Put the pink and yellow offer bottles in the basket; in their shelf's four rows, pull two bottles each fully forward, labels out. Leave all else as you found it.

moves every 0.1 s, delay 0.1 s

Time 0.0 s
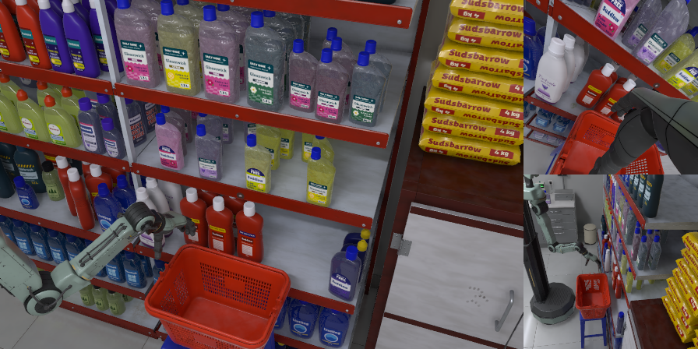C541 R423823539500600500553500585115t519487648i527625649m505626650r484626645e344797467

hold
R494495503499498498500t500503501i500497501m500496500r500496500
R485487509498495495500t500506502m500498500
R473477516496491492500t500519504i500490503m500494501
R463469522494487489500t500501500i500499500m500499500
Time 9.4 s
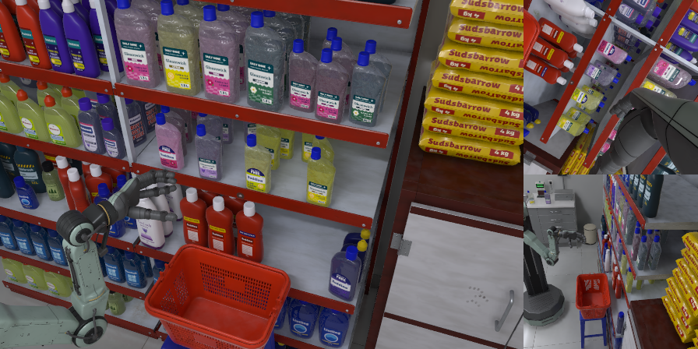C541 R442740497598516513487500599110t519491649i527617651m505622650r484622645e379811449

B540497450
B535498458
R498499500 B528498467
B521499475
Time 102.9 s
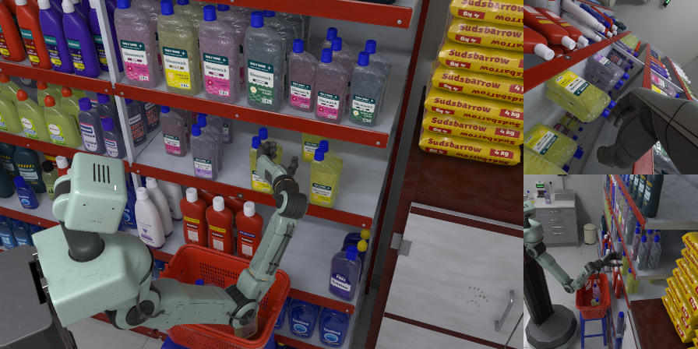C541 R513749559543508590410501543052t519521649i527592650m505592650r484593646e480810465

R450500515503501499500
R450500515503500499500
R450500515503500499500
R451500516502500499500
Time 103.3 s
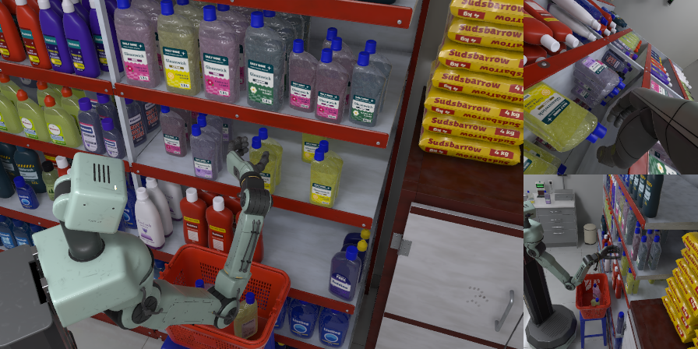C541 R491748566545503589411500545052t519521649i527592650m505592650r484593646e466816469

R451500516502499498500
R452500517502499499500
R452500518502499499500
R452500518502499499500
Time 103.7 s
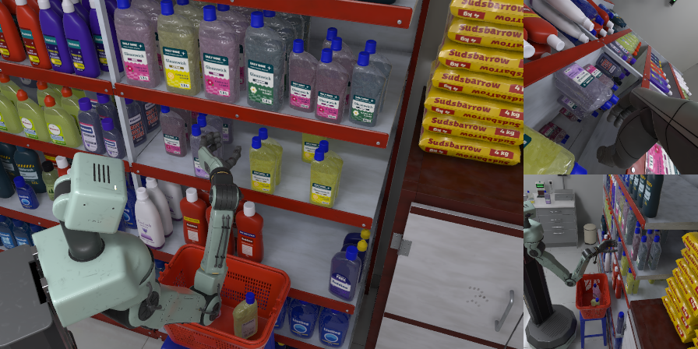C541 R469748573545500589411500545052t519521649i527592650m505592650r484593646e452819473

R452500519502499499500
R453500521
R455499522501498500500
R459500522502497500500
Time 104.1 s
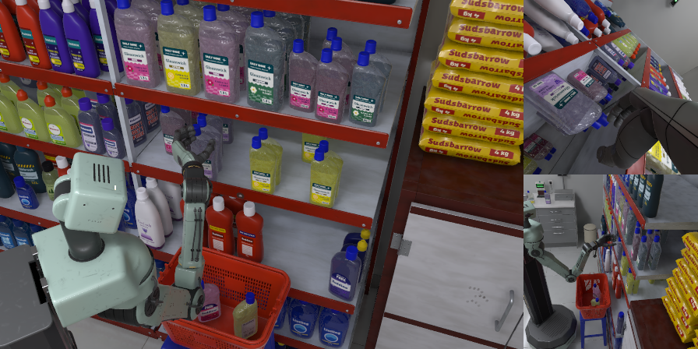C541 R448748582545497589411500545052t519521649i527592650m505592650r484593646e439820477

R463501522502497499500
R467501523501497499500
R469500525
R470501530501497500500
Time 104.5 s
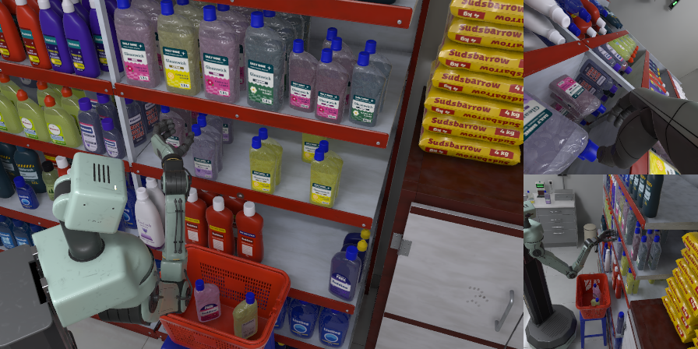C541 R431748592542495591409500542052t519521649i527592650m505592650r484593646e430818481

R470502534501495500500
R474503538501494500500
R479503540501494500500
R487503534500495499500
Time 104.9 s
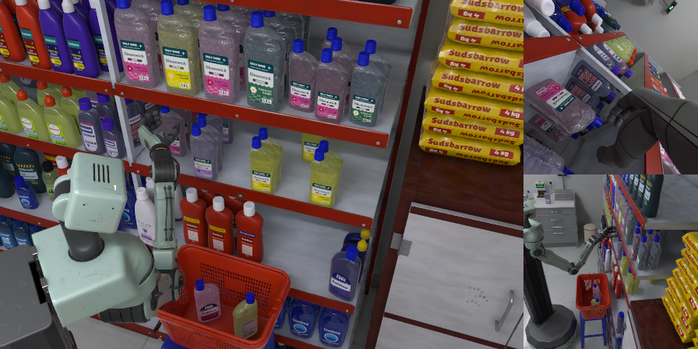C541 R417749608536494593407500536052t519521649i527592650m505592650r484593646e425813488

R494502523500497499500
R498501511
hold
hold
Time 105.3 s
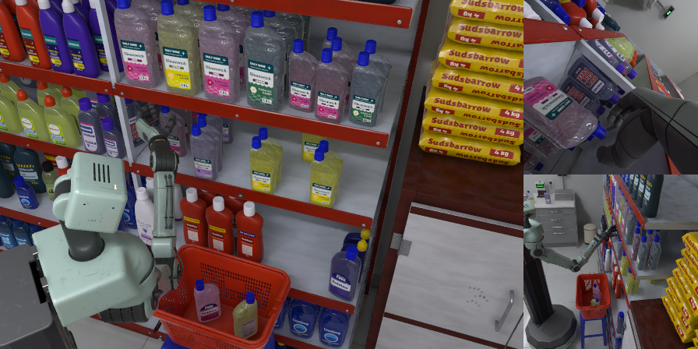C541 R413750619532493594405501532052t519521649i527592650m505592650r484593646e424808493

R501499500
R501500502500499500500
R499502508500498500500
R498503515500497500500
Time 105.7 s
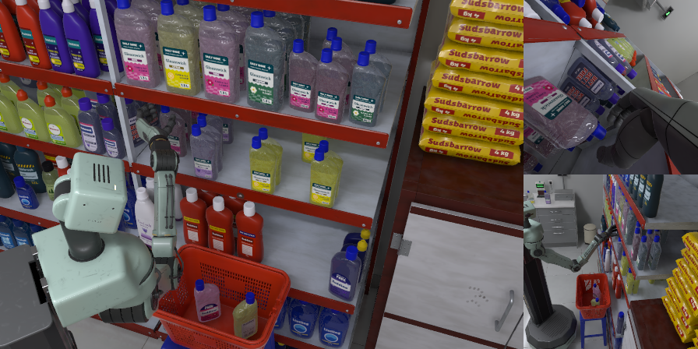C541 R413750619532493595405500532052t519521649i527592650m505592650r484593646e424808493

R499503522500496500500
R500503525500496500500t500502500i500499500m500498500r500498500
R502501522t500505500i500495500m500495500r500495500
R503500517500499500500m500495500r500495500
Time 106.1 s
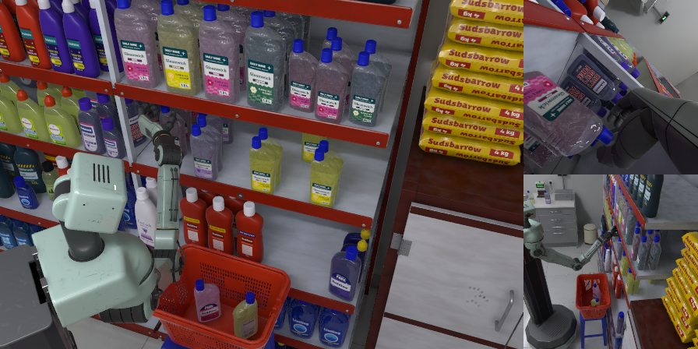C541 R412751628527493596404500527052t519521649i527592650m505592650r484592646e426803497

R501500508t500504500i500495500m500496500r500496500
Rt500504500i500498500m500499500
Rt501513498i500493499m500496499
R500500500t500501500i500498500m500497500r500497500
